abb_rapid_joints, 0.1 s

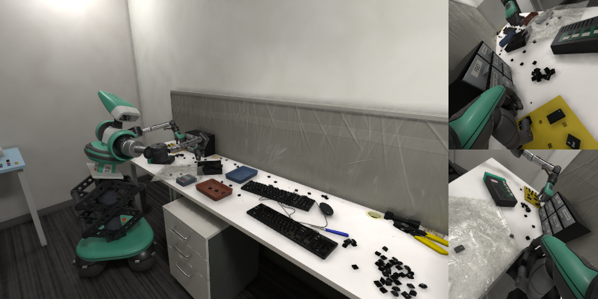R joints 113 73 -92 87 125 -76 -67, 550 -338 82, 1 1 -100, 23 97 1, 3, tips 18 34 107, 18 60 108, 7 44 65, -10 42 58, -22 41 52. L joints 88 36 -58 69 97 -79 -53, 649 146 44, -1 -2 -100, -18 98 -1, 10, tips 18 -29 107, 18 -65 108, 7 -43 74, -10 -40 66, -21 -39 60. Torso joints 107. Base. Camera -235 -1704 702, 57 76 -33, 80 -60 -1
T_ROB_R: MoveAbsJ [113.3,73.4,-92.1,87.1,125.0,-75.6,-67.0], vmax, fine, tool0;
T_ROB_R: g_MoveTo 3.4;
T_ROB_R: Set_thumb [17.6,33.5,106.5];
T_ROB_R: Set_index [18.2,59.6,107.5];
T_ROB_R: Set_middle [6.8,44.3,64.8];
T_ROB_R: Set_ring [-10.4,41.5,57.5];
T_ROB_R: Set_little [-21.7,41.0,52.4];
T_ROB_L: MoveAbsJ [88.3,35.6,-57.6,68.6,97.4,-79.2,-53.3], vmax, fine, tool0;
T_ROB_L: g_MoveTo 10.0;
T_ROB_L: Set_thumb [17.8,-29.0,106.7];
T_ROB_L: Set_index [17.6,-64.5,107.7];
T_ROB_L: Set_middle [6.6,-43.4,73.8];
T_ROB_L: Set_ring [-10.2,-40.3,66.3];
T_ROB_L: Set_little [-21.2,-39.2,59.8];
Set_torso [107.3];
Set_base [0.0,0.0,0.0];

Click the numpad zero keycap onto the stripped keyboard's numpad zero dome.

T_ROB_R: MoveAbsJ [113.3,73.5,-92.0,87.2,125.0,-75.6,-66.9], vmax, fine, tool0;
T_ROB_R: g_MoveTo 0.0;
T_ROB_R: Set_thumb [18.2,37.4,105.1];
T_ROB_R: Set_index [18.5,55.8,105.7];
T_ROB_R: Set_middle [6.8,44.3,64.7];
T_ROB_R: Set_ring [-10.1,41.4,57.6];
T_ROB_R: Set_little [-21.2,40.6,52.7];
T_ROB_L: MoveAbsJ [89.1,31.3,-58.0,59.8,96.3,-78.8,-58.4], vmax, fine, tool0;
T_ROB_L: Set_thumb [18.0,-28.7,107.0];
T_ROB_L: Set_index [17.5,-64.2,107.7];
T_ROB_L: Set_middle [6.5,-43.7,73.3];
T_ROB_L: Set_ring [-10.2,-40.3,65.4];
T_ROB_L: Set_little [-20.9,-39.2,60.0];
